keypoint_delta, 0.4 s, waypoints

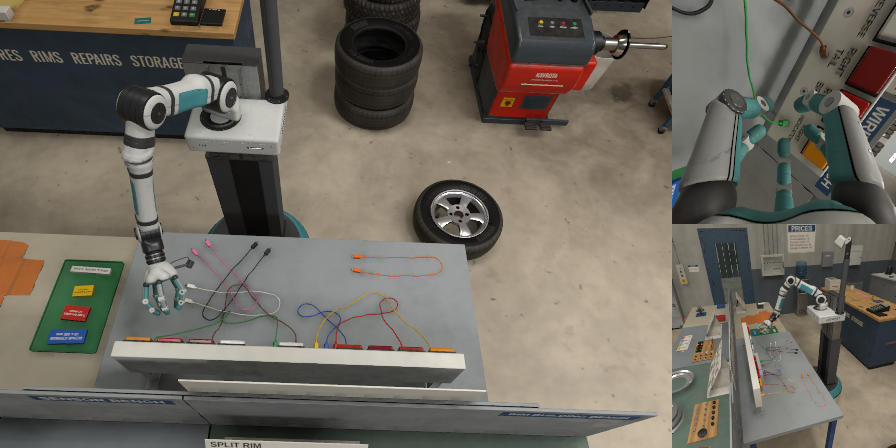R -481 1362 554, 25 58 -78, -42 -66 -62, 51, tips 0 -33 147, 31 -10 146, 21 28 147, -19 27 147, -31 -10 146. Base. Camera 2393, 3 84 54, 100 -4 0

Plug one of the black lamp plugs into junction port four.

R507507545551501554598509542t500500500i500500501m499499500r500500500l500500501 B500500500
